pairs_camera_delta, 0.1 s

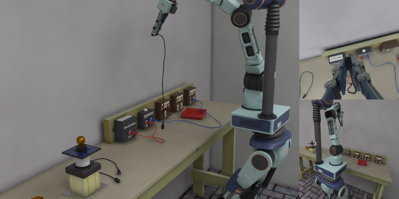R 33 -366 1781, -39 77 50, 54 -25 80, 13. Base. Camera 704, -3 -97 -26

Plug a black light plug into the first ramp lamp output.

position x=+0 y=+0 z=+1 rotation rx=-0.1 ry=-0.1 rz=+0.0 grip=-13 | base forward=+3 left=-27 turn_left=+0.0
